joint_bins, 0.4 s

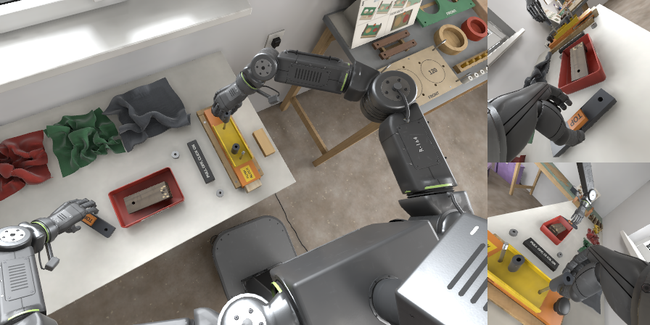R joints 91 14 -105 66 131 -53 -62, 552 52 161, 1 2 -100, -15 99 2, 17, tips 13 23 104, 17 53 105, 3 53 105, -11 47 102, -23 48 92. L joints 61 81 -93 65 144 -59 -100, 410 533 43, 0 0 -100, -53 85 0, 48, tips 13 -9 104, 18 -69 105, 3 -70 105, -10 -70 102, -23 -72 92. Torso joints 792. Base. Camera 244 231 866, 20 -23 -95, -36 -92 15

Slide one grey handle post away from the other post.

127 127 129 124 128 126 126 7 128 128 128 128 128 128 128 128 128 128 128 128 128 128 128 128 128 128 128 128 128 128 153 128 128 128 128 128 128 128 128 128 128 128 128 128 128 128 128 128 128 128
